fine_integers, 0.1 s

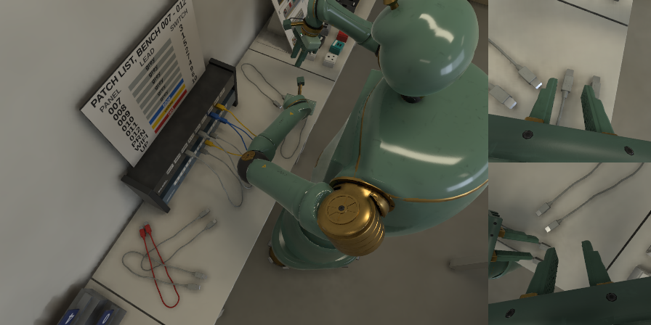R 375 -340 175, 17 18 -97, 70 -71 -1, 33. L 303 -266 52, 11 -69 -71, -99 -14 -1, 33. Base. Camera 165 437 998, 21 -35 -91, -88 -47 -2
37539,-33972,17519,-27928,-11442,-3415,3270,30300,-26609,5232,19071,-16597,7920,3269,0,0,0

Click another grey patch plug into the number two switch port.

37526,-33960,17520,-27929,-11442,-3420,3270,30414,-26913,4710,18994,-16660,7876,3270,-1,2,0
